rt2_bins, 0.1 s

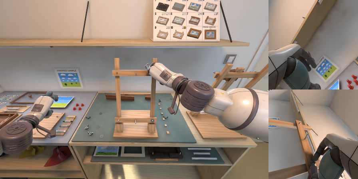R 753 -108 1238, 96 -1 -26, 18 76 62, 6, tips 24 38 133, 27 74 136, 9 55 84. L 707 474 1051, 72 37 -59, -65 8 -75, 50, tips 21 -23 153, 34 -93 155, 9 -93 154. Base. Head 0 30. Camera 218 0 1442, 87 0 -50, 0 -100 0

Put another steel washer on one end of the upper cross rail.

0 123 128 129 128 128 128 238 128 127 128 128 129 128 128 128 128 128 128 128 128 128 128 147 128 128 128 128 128 128 128 128 128 128 128 128 128 128
